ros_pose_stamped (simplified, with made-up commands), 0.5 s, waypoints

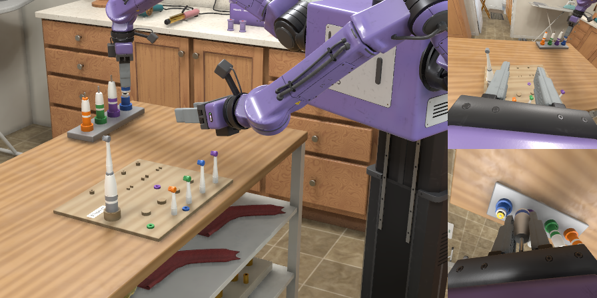R 247 -792 124, 0 0 -100, 47 88 0, 25. L 492 -116 262, 15 -96 -25, -99 -15 -1, 42. Base. Camera 1300 1019 742, -57 -73 -37, -79 62 0
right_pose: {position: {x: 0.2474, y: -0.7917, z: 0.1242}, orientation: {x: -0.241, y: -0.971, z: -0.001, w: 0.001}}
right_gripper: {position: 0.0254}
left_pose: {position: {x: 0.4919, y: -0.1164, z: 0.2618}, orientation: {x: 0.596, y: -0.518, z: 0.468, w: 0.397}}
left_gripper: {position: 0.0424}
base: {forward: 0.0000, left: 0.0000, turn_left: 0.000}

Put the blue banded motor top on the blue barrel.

right_pose: {position: {x: 0.2266, y: -0.8331, z: 0.1279}, orientation: {x: -0.236, y: -0.972, z: 0.003, w: 0.000}}
right_gripper: {position: 0.0163}
left_pose: {position: {x: 0.4920, y: -0.1161, z: 0.2618}, orientation: {x: 0.596, y: -0.518, z: 0.468, w: 0.397}}
